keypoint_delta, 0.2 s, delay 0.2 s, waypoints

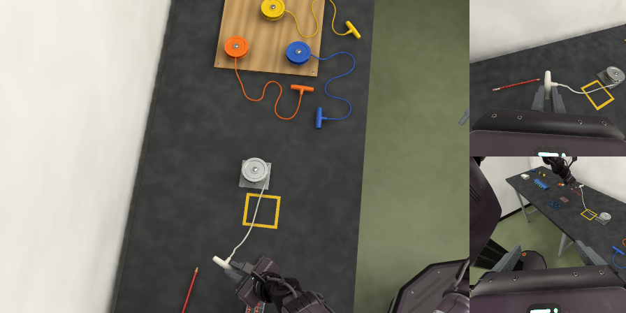R 499 1538 717, -54 63 -56, -73 -2 68, 110. L -86 1723 464, -61 64 47, 61 0 79, 12. Camera 1854, -4 91 40, 100 5 0

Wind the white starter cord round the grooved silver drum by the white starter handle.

R501500500500500501500500501 L393558558467489471487488488
